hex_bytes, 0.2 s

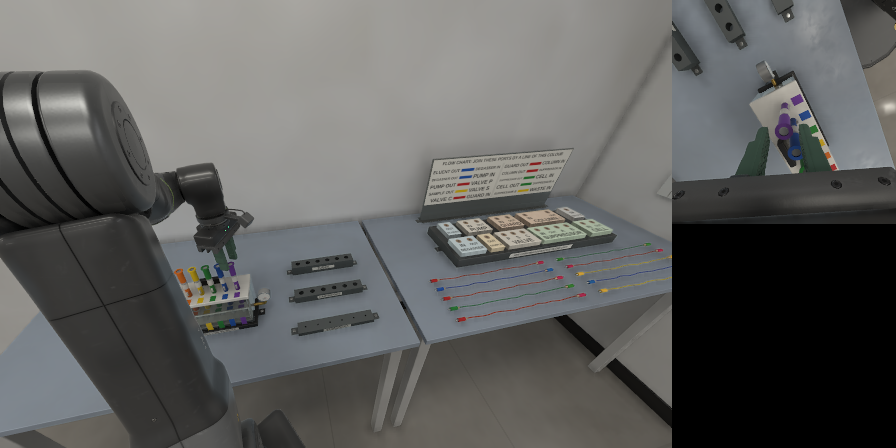R -281 452 496, 0 100 2, -18 2 -98, 32. Base. Camera 691, 0 56 83, 100 0 0

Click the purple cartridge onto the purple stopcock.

78D8265EC7DD8098005D4800800800
